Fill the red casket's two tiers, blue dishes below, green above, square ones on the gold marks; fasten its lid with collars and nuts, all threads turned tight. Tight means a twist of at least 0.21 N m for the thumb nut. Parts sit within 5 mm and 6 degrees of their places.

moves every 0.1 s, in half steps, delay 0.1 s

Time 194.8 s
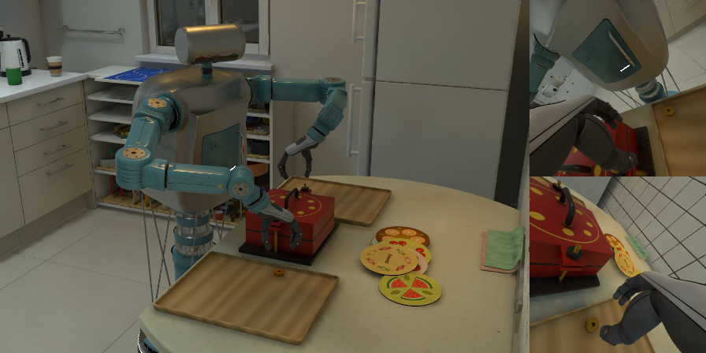C521 R509693621500600500598500519044t515520625i524579625m506578625e415634620 L524675722500600500600500496048t515485625i524421626m506423625e561621786

R499546501t500502500i500495500m500495500 L477500539501568499500i500505500m500505500e496496467
R500530503t500502500i500495500m500497500 L477500539501568499500t500498500i500505500m500503500e496494470
R500514500i500499500 L478500538500568500500t500501500i500501500m500501500e495496469
Rt500501500i500498500 L478500538501568501500t500497499i500504499m500502499e495498469
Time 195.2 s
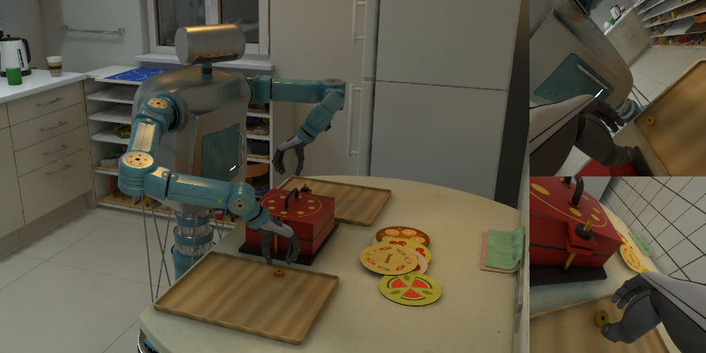C521 R508701621500600500598500519036t515521625i524573625m506572625e416637621 L520675729501600500589499454037t515480625i524427626m506428625e561621782

Rt500503500i500498500m500498500 L478500538503568500500t500498500i500501500m500501500e495498469
Rt500500499i500499500m500500501 L477502536501568499500t500497500i500502500m500502500e492500466
Rm500501500 L477506536500568500500t500494499i499503500m500503500e492502469
Rt500499500m500501500 L477512539500568500500t499500500i500499500m500500501e491490467
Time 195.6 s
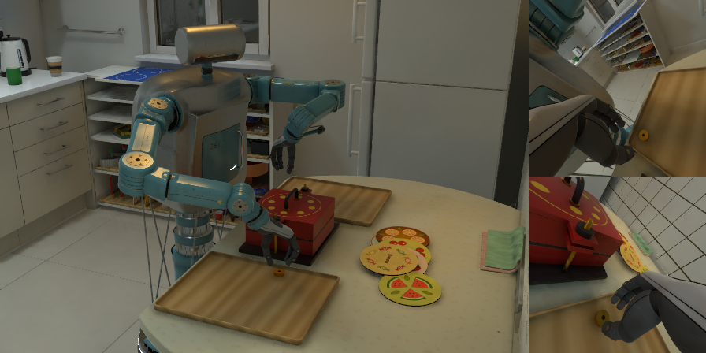C521 R508700620500600499598500519033t515523624i524571625m506571626e416637621 L515675737501600500556499417033t515478624i524429625m506429625e560621776

L477524539500568500500t500501500i500499500m500499500e491484467
L479536536500566500500e487484460
L482564528501550501500e488504464
L490586518501532501500e489532471
